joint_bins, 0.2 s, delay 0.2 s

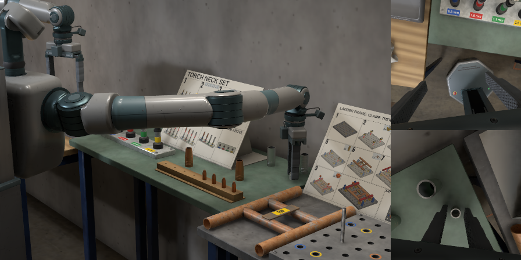R joints 107 71 -113 68 -83 85 -134, 569 -699 20, 0 0 -100, -78 -62 0, 36. L joints 134 34 -99 128 129 -82 87, 384 119 241, 0 0 -100, 0 -100 0, 128. Torso joints 604. Base. Camera -1234 -1517 757, 80 53 -29, 55 -83 -1

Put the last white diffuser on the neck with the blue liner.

127 128 128 127 129 128 127 32 128 128 128 128 128 128 128 255 128 128 128 128
